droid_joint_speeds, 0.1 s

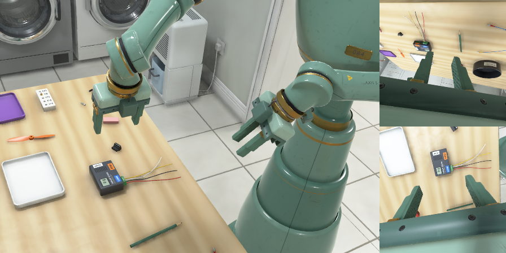R joints 44 35 -35 54 76 -117 -8, 476 -454 1022, -17 -19 -97, -76 65 1, 78. L joints 33 -10 -58 68 50 -71 18, 404 -185 1017, 19 -52 -83, 86 50 -12, 34. Torso joints 565. Camera 1184 -91 1658, -76 -21 -62, -35 93 12

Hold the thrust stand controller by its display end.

[-0.04, -0.01, 0.10, 0.08, -0.02, -0.09, 0.05, 0.29, -0.02, 0.00, 0.05, 0.04, -0.02, -0.05, -0.01, 0.69, -0.088]
